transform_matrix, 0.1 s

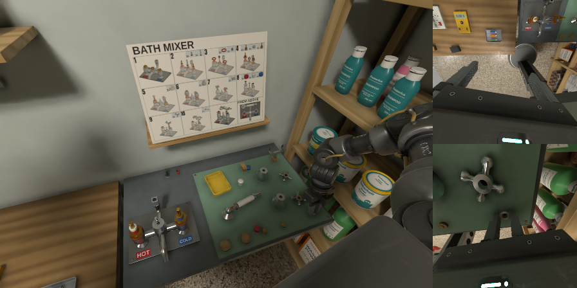R 304 -571 16, -20 1 -98, -5 -100 0, 21. L 400 270 531, 0 0 -100, -39 -92 0, 110. Base. Head -27 43. Camera 124 -38 766, 65 -33 -69, -46 -89 0
right matrix: 0.978 -0.055 -0.200 0.304 -0.053 -0.999 0.013 -0.571 -0.201 -0.002 -0.980 0.016; gripper: 0.021
left matrix: 0.920 -0.391 -0.001 0.400 -0.391 -0.920 -0.002 0.270 0.000 0.002 -1.000 0.531; gripper: 0.110
base: 0.000 0.000 0.000
head: -0.476 0.757

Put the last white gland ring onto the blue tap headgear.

right matrix: 0.979 -0.054 -0.197 0.315 -0.053 -0.999 0.012 -0.541 -0.198 -0.001 -0.980 0.031; gripper: 0.013
left matrix: 0.920 -0.391 -0.001 0.400 -0.391 -0.920 -0.002 0.271 0.000 0.002 -1.000 0.531
head: -0.474 0.758
